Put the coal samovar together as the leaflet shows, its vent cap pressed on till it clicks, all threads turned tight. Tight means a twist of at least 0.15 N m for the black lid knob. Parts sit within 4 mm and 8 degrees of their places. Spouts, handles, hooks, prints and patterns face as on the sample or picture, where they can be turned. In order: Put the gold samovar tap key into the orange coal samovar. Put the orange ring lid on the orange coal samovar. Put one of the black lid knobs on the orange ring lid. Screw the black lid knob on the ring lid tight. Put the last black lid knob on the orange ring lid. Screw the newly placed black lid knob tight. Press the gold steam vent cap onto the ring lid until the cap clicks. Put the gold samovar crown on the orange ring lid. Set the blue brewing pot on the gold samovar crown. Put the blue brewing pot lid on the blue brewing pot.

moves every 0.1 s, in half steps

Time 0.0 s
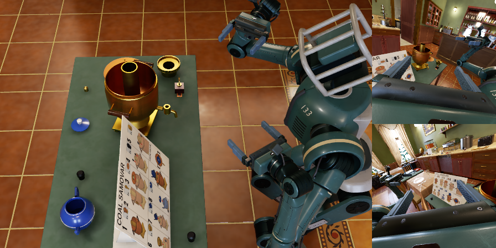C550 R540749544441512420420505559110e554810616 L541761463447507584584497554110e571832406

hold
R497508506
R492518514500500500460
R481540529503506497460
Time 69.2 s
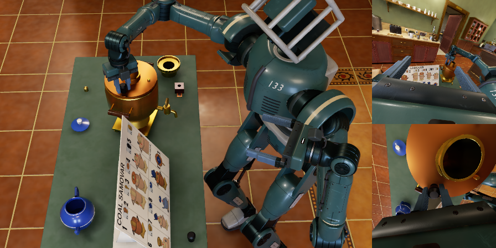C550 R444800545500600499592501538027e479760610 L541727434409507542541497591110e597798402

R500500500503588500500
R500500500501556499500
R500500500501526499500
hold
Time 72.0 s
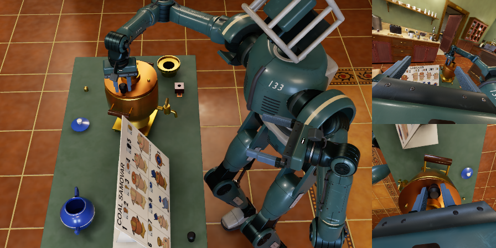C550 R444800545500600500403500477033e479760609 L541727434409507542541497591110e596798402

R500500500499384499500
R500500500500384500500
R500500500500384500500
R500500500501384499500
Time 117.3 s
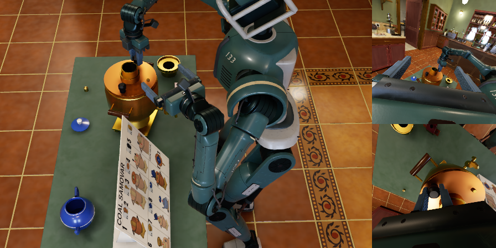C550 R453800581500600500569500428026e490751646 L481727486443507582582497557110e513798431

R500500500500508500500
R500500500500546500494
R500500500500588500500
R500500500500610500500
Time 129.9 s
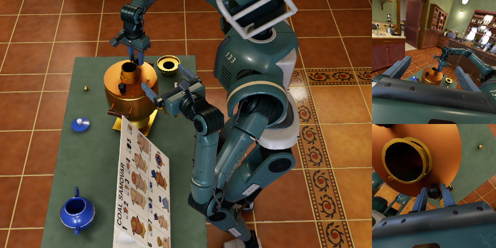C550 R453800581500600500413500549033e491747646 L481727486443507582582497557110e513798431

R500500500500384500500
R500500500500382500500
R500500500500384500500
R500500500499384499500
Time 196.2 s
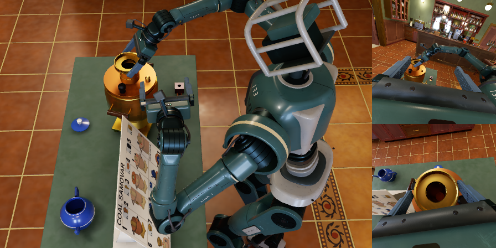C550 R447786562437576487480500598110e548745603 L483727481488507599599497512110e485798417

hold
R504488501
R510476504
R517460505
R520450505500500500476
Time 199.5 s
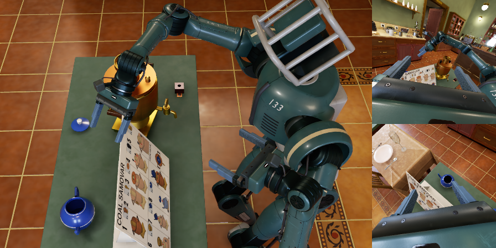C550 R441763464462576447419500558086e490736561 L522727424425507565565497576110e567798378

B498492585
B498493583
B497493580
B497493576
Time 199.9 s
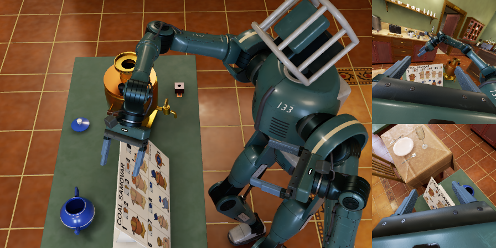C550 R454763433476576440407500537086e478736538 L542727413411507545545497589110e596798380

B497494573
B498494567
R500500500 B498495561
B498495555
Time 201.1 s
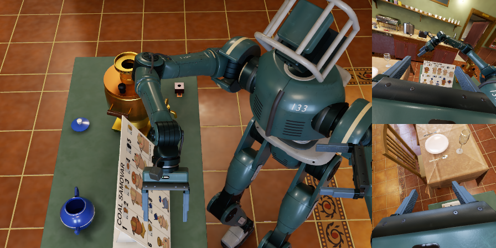C550 R486763395499576435400500502086e472736502 L576727407401507511511497599110e638798395

hold
hold
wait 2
R490506510
R478514521
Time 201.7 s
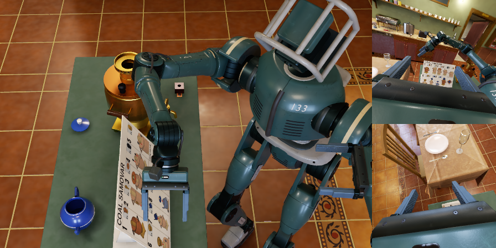C550 R485763395499576435400500502086e471736503 L576727407401507511511497599110e638798395

R458528540500502500500
R443538553501504499500
R429546565503506500500
R422546567503506500500
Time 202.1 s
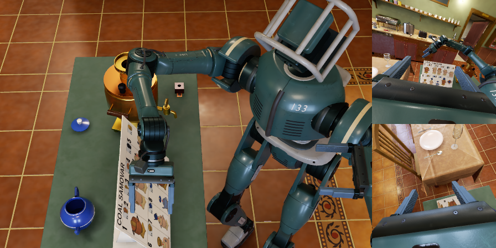C550 R474770405497577436400500504086e465741514 L576727407401507511511497599110e638798395

R416546564503506500500
R413544559503508500500
R409544554503508500500
R404540550503508500500e490520546
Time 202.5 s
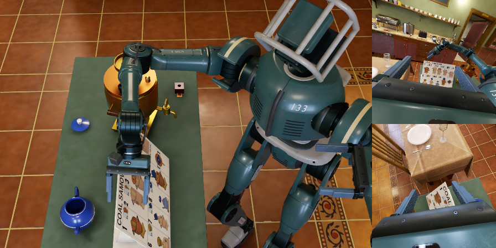C550 R457779418494578437400500510086e461748527 L576727407401507511511497599110e638798395

R401540548504508498500e494514538
R401538545504508498500e495518528
R404544545503508500500
R410552547503508500500
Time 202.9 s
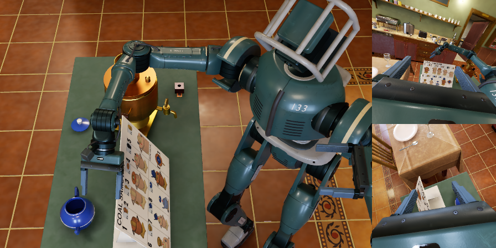C550 R436788428491579440401500515086e460752533 L576727407401507511511497599110e638798395

R418562550503508500500
R426568551503508500500
R435576552503508500500
R444582555503508500500
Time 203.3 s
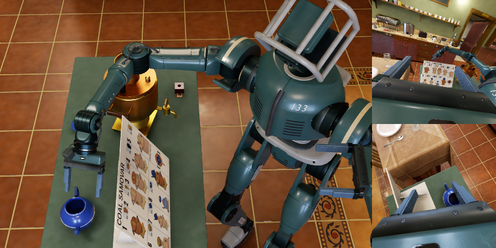C550 R421802439488580442402500521086e459758538 L576727407401507511511497599110e638798395

R450588554503508500500
R454590553503508500500
R459592544503506500500
R463590537503506500500
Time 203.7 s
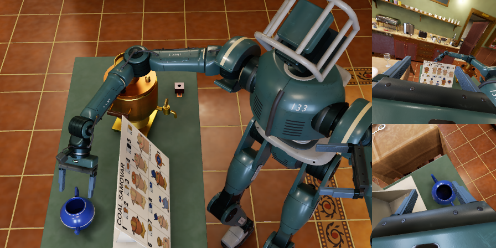C550 R411821449485582444403500526086e460765542 L576727407401507511511497599110e638798395

R471576522
R482558511
R492536500
R496520496
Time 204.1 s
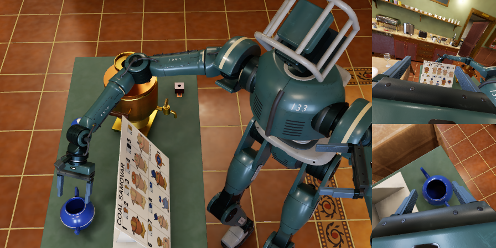C550 R407833453485582445404500527086e460771540 L576727407401507511511497599110e638798395

R498508496
hold
hold
hold
hold
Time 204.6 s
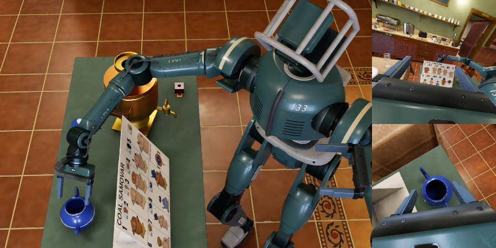C550 R406835452484582445404500527086e460772539 L576727407401507511511497599110e638798395

R500512503
R500524506
R500538497
R498540487
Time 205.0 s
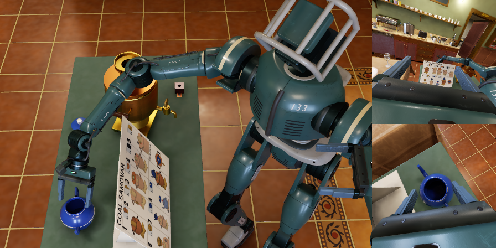C550 R406839452484582445404500527086e461774538 L576727407401507511511497599110e638798395

R498534487
R498520493
R499508499
Re498494496
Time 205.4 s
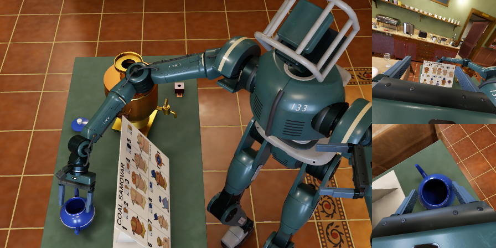C550 R406844451484582445404500527086e461776535 L576727407401507511511497599110e638798395

hold
R500498500500500500460
R500500500500500500460
R500500500500500500460
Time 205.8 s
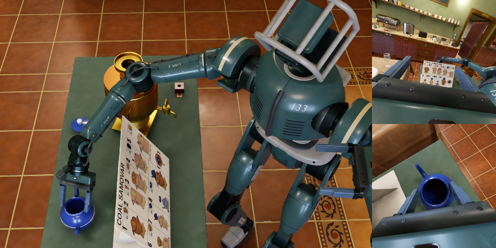C550 R406844451484582445404500527073e461775535 L576727407401507511511497599110e638798395

R500500500500500500460
R500500500500500500460
R500500500500500500490
R500500500500500500490
R500500500500500500490
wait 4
R500484500
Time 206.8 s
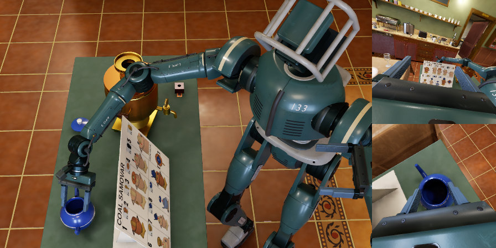C550 R406844451484582445404500527067e461775535 L576727407401507511511497599110e638798395

R499464499
R494432495499504501500
R493408493500506500500
R490388490500512500500
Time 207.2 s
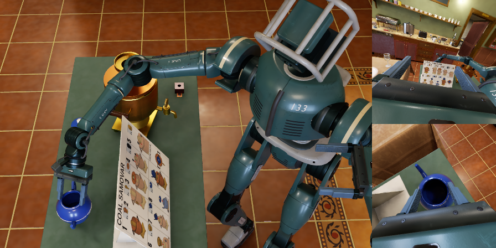C550 R405829450483582446405500530067e460770537 L575727407401507511511497599110e638798395

R490384490500516500500
R497386500499520501500
R508386515499522501500
R524392533497520500500
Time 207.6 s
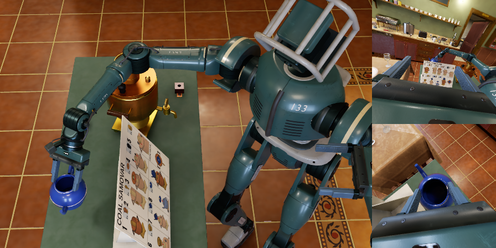C550 R405806451475582449410500544067e460759541 L575727407401507511511497599110e638798395

R536400547499520499500
R546410556500520500500
R550416560500520500500
R553420566500520500500
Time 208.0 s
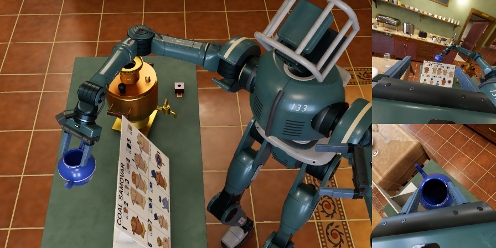C550 R415788463468582453417500556067e462753555 L576727407401507512511497599110e638798395

R558424570499520499500
R559428571500520500500
R561432573500520500500
R561432573500520500500
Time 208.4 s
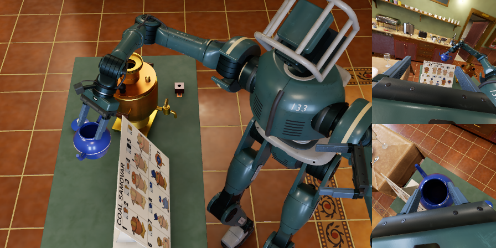C550 R427773478461582458427500568067e467752568 L576727407401507512511497599110e638798395

R561432573500520500500
R562430571500520500500
R565430568500520500500
R568434565499518499500
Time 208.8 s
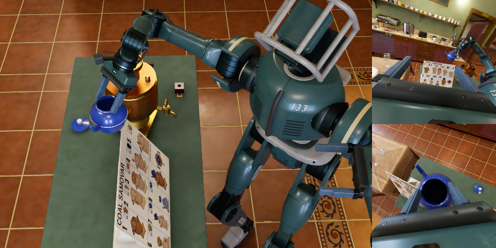C550 R440759492455582464438500578067e471752576 L576727407401507512511497599110e638798395

R566438561500516500500
R556450549
R544464532501504499500
R529478519
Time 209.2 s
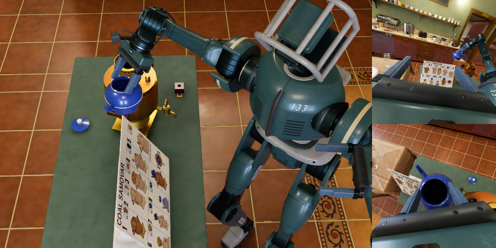C550 R451750501453582467443500582067e472751578 L576727407401507511511497599110e638798395

R517486511
R507492504500498500500
hold
hold
hold
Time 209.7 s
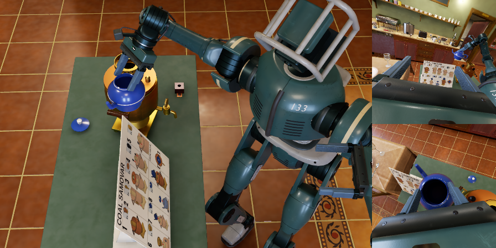C550 R452749502453582467442500582067e472751578 L576727407401507511511497599110e638798395

B499499501
B494496503
B487491506
B480485509
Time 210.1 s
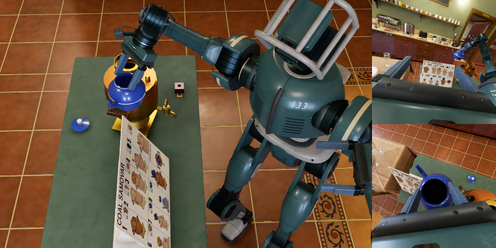C550 R453749504454582467441500581067e472751580 L577727411401507510510496599110e639798398

R502498504 B473480513
B467476516
B462472518
B458468520
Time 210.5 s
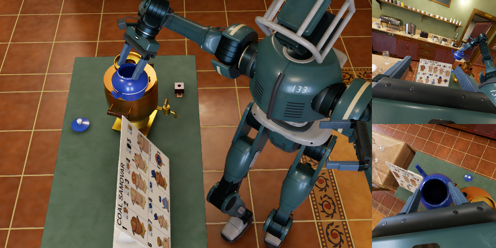C550 R454749514455582465438500579067e470751591 L582727425400507506506497600110e645798416

B454465523
B451463525
B448462525
B446460526
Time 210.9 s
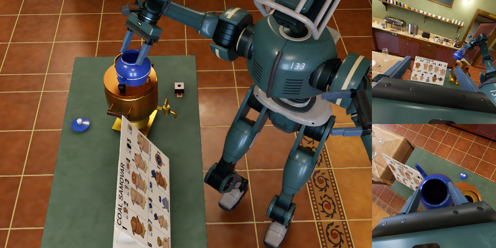C550 R456749532458582461432500574067e467751608 L590727454400507499498497600110e653798446

B446460526
B447460526
B449461525
B450462525
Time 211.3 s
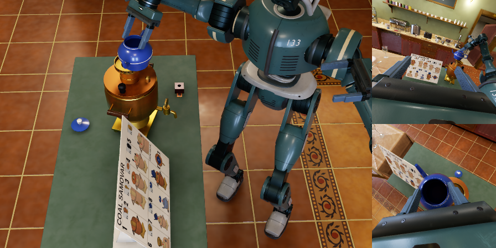C550 R456749550461582458427500568067e461751626 L596727482401507491491497600110e659798478

B453465523
B457468521
B462471519
B467475517
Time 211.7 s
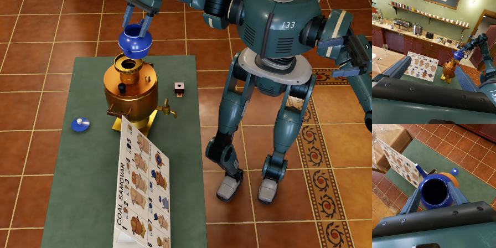C550 R455749563464582456423500564067e455751641 L599727504401507485485497599110e662798506

B472480513
B478485510
B485490507
B493495504
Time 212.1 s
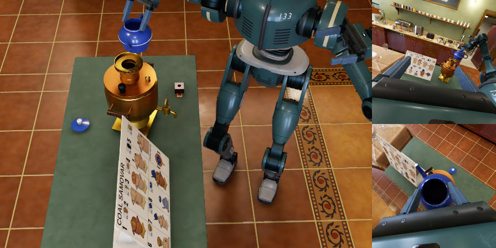C550 R455749570465582455421500562067e452751648 L600727515402507482482497598110e664798520

hold
hold
hold
hold
